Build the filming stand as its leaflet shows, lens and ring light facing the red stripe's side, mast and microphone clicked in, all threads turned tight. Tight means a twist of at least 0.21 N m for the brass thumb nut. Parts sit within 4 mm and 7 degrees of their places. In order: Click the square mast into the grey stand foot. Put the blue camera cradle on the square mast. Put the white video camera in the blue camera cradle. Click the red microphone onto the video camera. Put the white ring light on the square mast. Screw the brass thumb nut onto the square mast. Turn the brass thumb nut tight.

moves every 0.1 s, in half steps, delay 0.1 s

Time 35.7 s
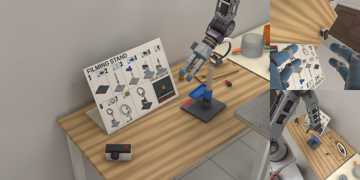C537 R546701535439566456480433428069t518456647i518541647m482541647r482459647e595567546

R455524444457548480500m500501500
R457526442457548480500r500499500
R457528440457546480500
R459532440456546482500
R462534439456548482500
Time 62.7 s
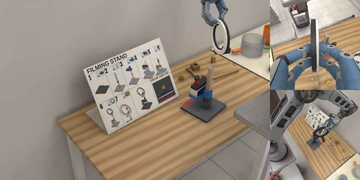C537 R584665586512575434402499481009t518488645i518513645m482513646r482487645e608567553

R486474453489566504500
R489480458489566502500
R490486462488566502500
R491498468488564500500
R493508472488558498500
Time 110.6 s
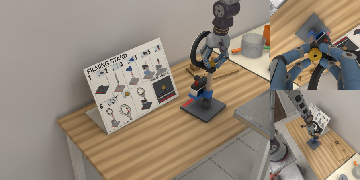C537 R576696552491599508402493484019t518482646i518517646m482518646r482482646e606546519

R500500500510382491500t500501500i500499500r500501500
R500500500512384490500i500499500m500499500
R500500500512384492500
R500500498510382491500
R502500500510382490500
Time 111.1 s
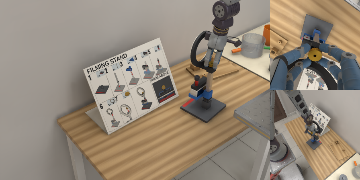C537 R576696552491599508471505405018t519483647i518517647m482517647r482483646e606546519

R500500500510390491500
R500500500505432495500
hold
hold
R500500500500500500500
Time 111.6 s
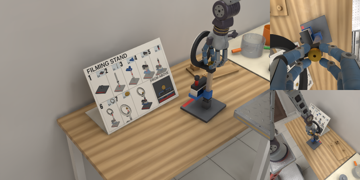C537 R577696552492599508544510411018t519483647i518517647m482517647r482483646e606546519

hold
Rt500502500i500498500m500498500r500501500
Rt500505500i500495500m500495500r500505500
R500500500500502500500t500505500m500495500
Rt500505500i500495500m500495500r500505500
R498500500500504500500t500501499i500498499m500498499r500501499
R498500500500514502500t500504498i500494497m500494497r500506497
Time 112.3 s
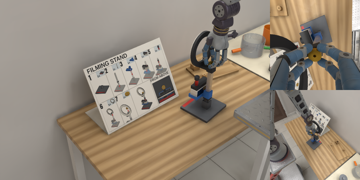C537 R577696552492599508543510410007t519489647i518512647m482512647r482487647e606546519

R500502500497530504500t500505497i500492496m500491496r500508496
R500500500495566505500i500494498m500494498r500506498
R500500500493598507500i500495498m500494498r500506498
R500498500490614509500t500505498i500494498m500493497r500507498
R500498500490618509500t500506498i500492497m500491496r500508497
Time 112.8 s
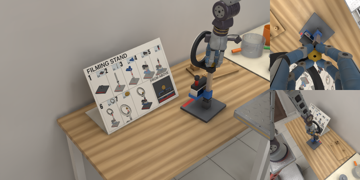C537 R576696552492599508486507401003t519490645i518509645m482509645r482490645e606546519

R500500500490618509500i500491496m500490495r500509496
R500500500490618510500t500507497i500490495m500488494r500510495
R500498500490618510500
R500498500490616510500i500489496m500488495r500511496
R500498500490616509500r500510496
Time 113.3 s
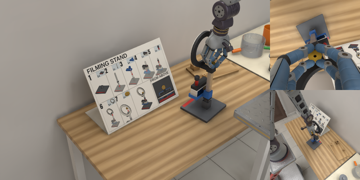C537 R576696552492599508405495469000t519492645i518508645m482509645r482492644e606546519

R500498500490618509500
R500498500490618510500
R500498498490618510500
R500498498490618509500t499507498r500510496
R500498500490610509500
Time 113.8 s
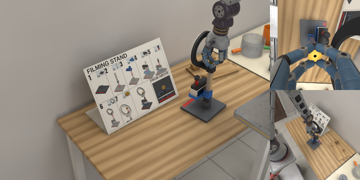C537 R576696552492599508440489579000t519492645i518508646m482509645r482493644e606546519

R500498500495568505500
R500498500500524502500t499505497i500491495m500490496r500507497
R500500500500504502500t499504498i500494496m500493497r500504498
hold
Rt499505498i500492496m500491497r500507498
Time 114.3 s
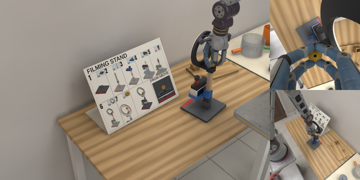C537 R577696552492599508467490594001t519492645i518509646m482509645r482492644e606546519

Ri500492497m500492497r500506498
R500498500500498500500t500502499i500497499m500497499r500502499
R500498500500494500500t500499500i500501500m500501500r500499500
R500500500502486500500
R500500500502472498500t500499500m500501500r500499500
R500500500505436495500t500499500i500501499m500501500
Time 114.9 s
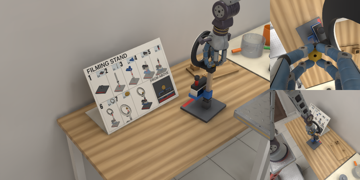C537 R577696552492599508462489592003t519491646i518510646m482510645r482491644e606546519

R500500500507400493500t500496500i500502499m500504500r500497500
R500500498510386491500t500495500i500503499m500505500r500497500
R500500500510382491500t499495500i500503499m500506500r500497500
R498500500510382491500
R500500500510382491500t499500500i500501500m500501500r500500499
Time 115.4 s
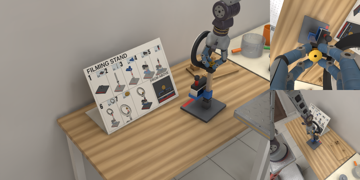C537 R577696552492599508405490528012t519486646i518514645m482514645r482487645e606546519

R500500500510382490500t500500501i500501501r500499501
R500500500510382490500
R500500500510384491500m500500501
R500500500510384491500t500499500i500501500r500499501
R500500500510382490500i500501500m500501501r500498501
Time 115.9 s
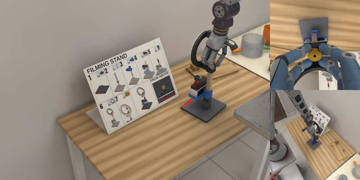C537 R576696552492599508432500426015t519485647i518516646m482515646r482486645e606546519

R500500500510382490500t500498500
R500500500510382491500
R500500500510390491500
R500500500505432495500
R500500500502476498500
